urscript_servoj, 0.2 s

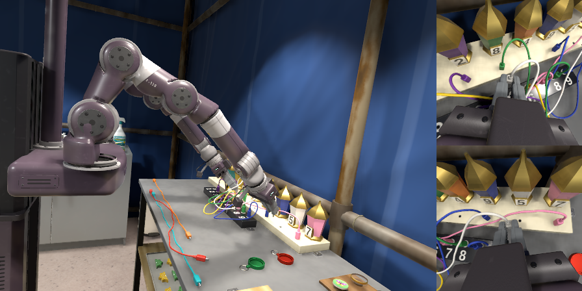R joints 5 19 84 31 77 14 -91, 625 -189 919, 67 18 -72, 25 -97 -1, 11. L joints -6 19 84 34 86 17 -104, 605 65 918, 61 -36 -71, -51 -86 0, 11. Torso joints 744. Base. Camera 81 -902 1223, 40 91 -12, 91 -39 12
servoj([0.0958, 0.3278, 1.4740, 0.5477, 1.3509, 0.2491, -1.5954]) # right
rq_move(224) # right
servoj([-0.1043, 0.3243, 1.4591, 0.5980, 1.4975, 0.3038, -1.8075]) # left
rq_move(224) # left
set_torso([0.744])
set_base([0.000, 0.000, 0.0000])

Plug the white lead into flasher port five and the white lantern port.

servoj([0.0923, 0.3575, 1.5078, 0.4904, 1.3713, 0.2482, -1.6174]) # right
rq_move(255) # right
servoj([-0.1090, 0.3531, 1.5015, 0.5331, 1.5289, 0.2908, -1.8397]) # left
rq_move(254) # left
